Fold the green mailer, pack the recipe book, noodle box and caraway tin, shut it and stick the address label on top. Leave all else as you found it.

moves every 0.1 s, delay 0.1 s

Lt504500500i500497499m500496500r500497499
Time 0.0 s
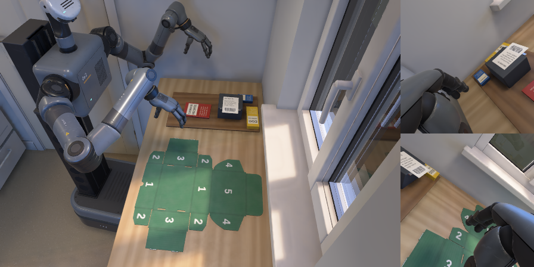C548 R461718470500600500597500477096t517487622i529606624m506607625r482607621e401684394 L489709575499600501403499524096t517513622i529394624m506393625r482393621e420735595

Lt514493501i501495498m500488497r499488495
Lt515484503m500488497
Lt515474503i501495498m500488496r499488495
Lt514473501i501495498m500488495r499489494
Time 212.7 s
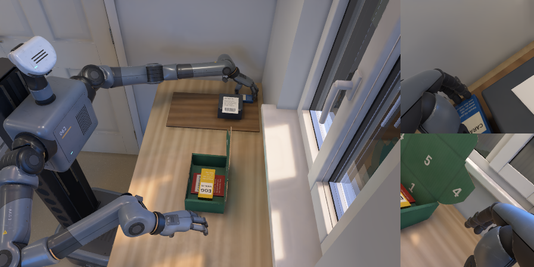C548 R481732356525597506594474522093t517492623i529601625m506602624r482602621e362712324 L552760549507599492401508512070t517496624i527411625m506406625r484411621e439712536

Lt500490500m500504500r500501500
L500502500
L500496500
L500488500t501490500i500505500m500504500r500502500
L500474501t501491500i500505500m500507500
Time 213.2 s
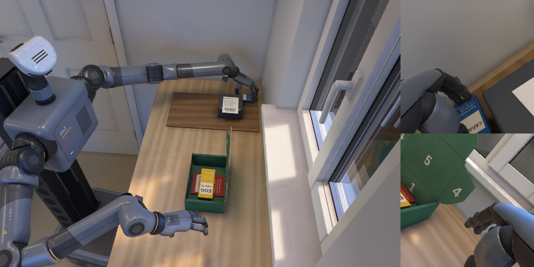C548 R481733356525597506594474522093t517492623i529601625m506602624r482602621e362712324 L552759549506600492401507512065t517492624i527414625m506406625r484411621e439712536

L499461500m500509500r500502500
L497456500i500503500
L496459500t500491499m500510499
L497468500r500502500
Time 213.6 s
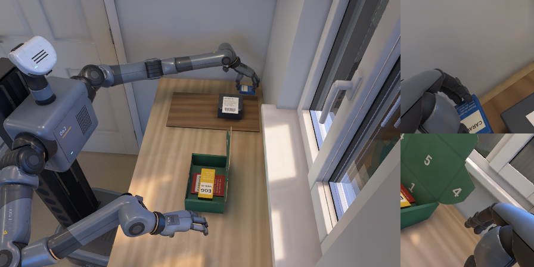C548 R481733356525597506594474522093t517492623i529601625m506602624r482602621e362712324 L552743549506600493401507512063t517492624i527417625m506406625r484413621e439708539

L497478500e498491506
L498489500t500489500i500502500m500511499e498494505
hold
hold
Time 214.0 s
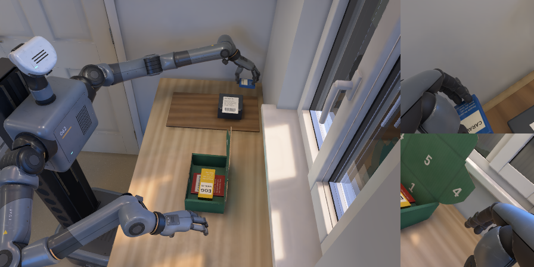C548 R481733356525597506594474522093t517492623i529601625m506602624r482602621e362712324 L551735549506600493401507512063t517492624i527418625m506407625r484414621e438704542

hold
L495512501
L490525501
L488530502
L488530502499500500500
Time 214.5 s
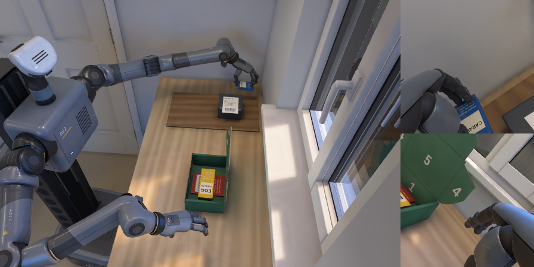C548 R481733356525597506594474522093t517492623i529601625m506602624r482602621e362712324 L549740549506600493401507512063t517492624i527418625m506407625r484414621e435707544

L488530502
L489529501
L492521501
L494514501
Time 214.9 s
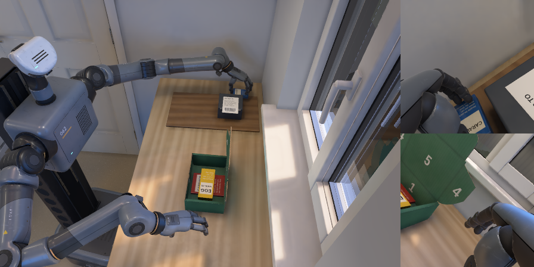C548 R481733356525597506594474522093t517492623i529601625m506602624r482602621e362712324 L544753551506599492401507512063t517492624i527418625m506407625r484414621e429714548

L497507500
hold
hold
hold
L499500500
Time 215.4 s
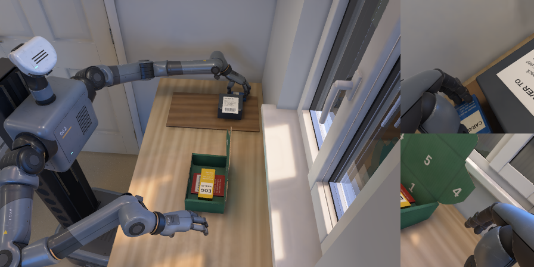C548 R481733356525597506594474522093t517492623i529601625m506602624r482602621e362712324 L542757551506599492401507512063t517492624i527418625m506407625r484414621e427716549

L500503500
L500504500
L500505500
L500505500
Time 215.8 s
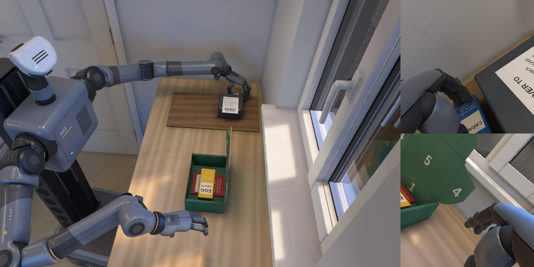C548 R481733356525597506594474522093t517492623i529601625m506602624r482602621e362712324 L542758551506599492401507512063t517492624i527418625m506407625r484414621e427717549

L500505500
L499500500t500489499i500504499r500502500
Lt500489498i500505499m500507500
Lt500491498i500507499m500507500
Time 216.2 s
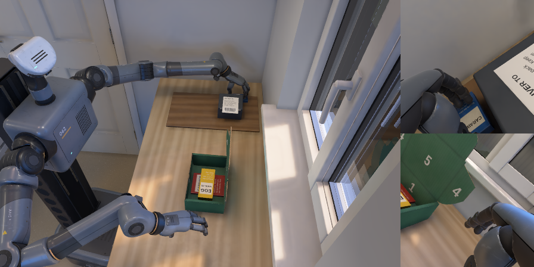C548 R481733356525597506594474522093t517492623i529601625m506602624r482602621e362712324 L542759551507599492401508512046t517482624i526421625m506416624r484416621e427717549

Lt500494499i500506500m500506500r500502500
Lm500505500
Lt500495500i500504500m500505500
Lt500497500m500503500
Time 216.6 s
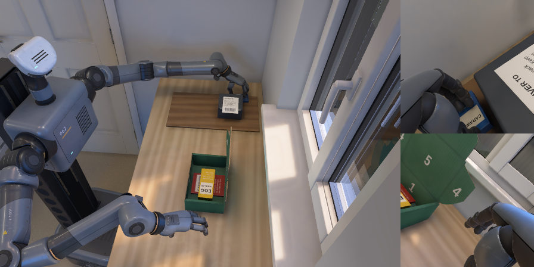C548 R481733356525597506594474522093t517492623i529601625m506602624r482602621e362712324 L542759551506599492401507512033t517475622i526428624m506423624r484418621e427717549

Lt500509502i501492502m500493501r499494501
Lt500522503i502477503m500480502r499484501
Lt500532501i503473501m500476501r499484499
Li502478497m500479499r499486499
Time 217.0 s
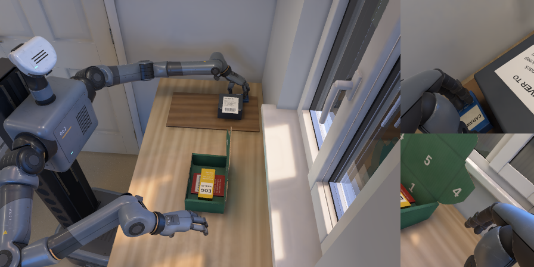C548 R481733356525597506594474522093t517492623i529601625m506602624r482602621e362712324 L542759551506599492401507512058t517488625i527413628m506413626r483407622e427717549

Lt500516497m500483497r499492499
Lm500492498
Lt500504499m500498500
Lm500502501
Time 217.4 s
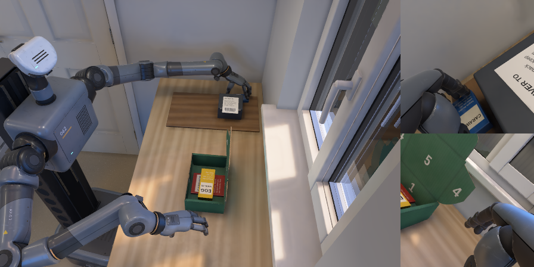C548 R481733356525597506594474522093t517492623i529601625m506602624r482602621e362712324 L542759551506599492401507512094t517508623i528401626m506394623r482397621e427717549

hold
hold
L506499499500498501500m500501500
L511498499500495502500t500503499i501493498m500498500r500497500
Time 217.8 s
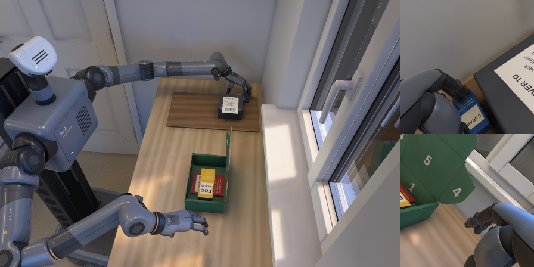C548 R481733357525597506594474522093t517492623i529601625m506602624r482602621e362712324 L542759551506599492401507511094t517510623i528401626m506396624r482397621e427717549

L511500498501494503500
L509502498501495502500
L505503499
L501504500500499500500
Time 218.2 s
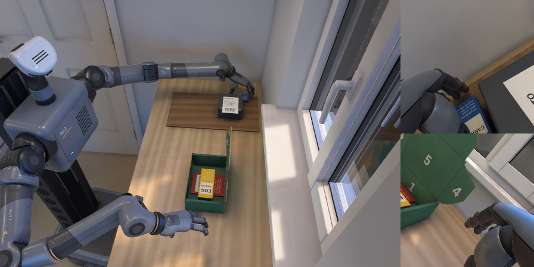C548 R481733356525597506594474522093t517492623i529601625m506602624r482602621e362712324 L547759550503600493400504504096t517512622i529395624m506394624r482394621e433715544

hold
hold
L500500500
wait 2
L500502500
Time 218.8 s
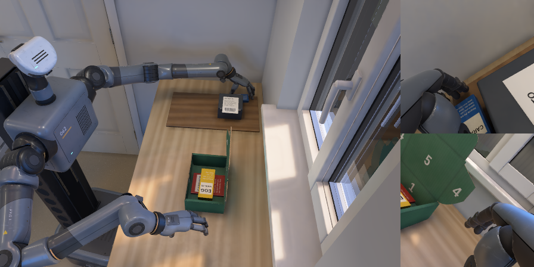C548 R481733356525597506594474522093t517492623i529601625m506602624r482602621e362712324 L547760550503600493400503504096t517513622i529394624m506394624r482394621e433716543

L500504500
L500506500
L500506500
L500506500
